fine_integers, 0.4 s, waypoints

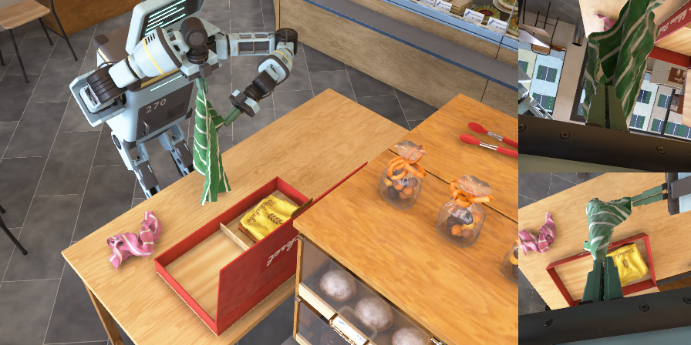R 455 -59 503, -1 5 -100, 10 99 5, 2. L 408 60 283, 0 -92 -40, 100 1 -3, 2. Base. Camera 1579 -834 1433, -54 48 -69, 68 73 -2
45523,-5904,50273,-1531,-31213,-773,228,40804,5961,28277,14897,15254,-10064,207,0,0,0

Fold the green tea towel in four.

45376,-6538,49962,-4960,-30851,-1035,561,41268,8527,29875,15674,15747,-9149,526,9,1,0
